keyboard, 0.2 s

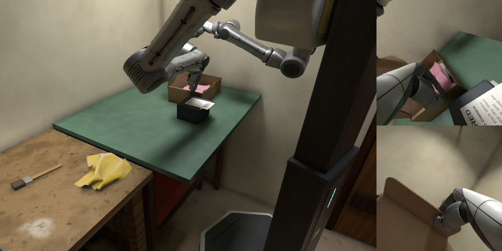R 1 251 1355, -67 67 33, -60 -74 29, 0, tips 18 47 134, 22 60 135, 6 60 136, -11 60 131. L 33 458 1139, -13 99 7, -46 1 -89, 0, tips 17 -41 134, 19 -59 135, 7 -48 71, -11 -46 63. Base. Camera 1350, 1 50 87, 100 -3 0

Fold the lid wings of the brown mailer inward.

R> f4 s1 i1 j3
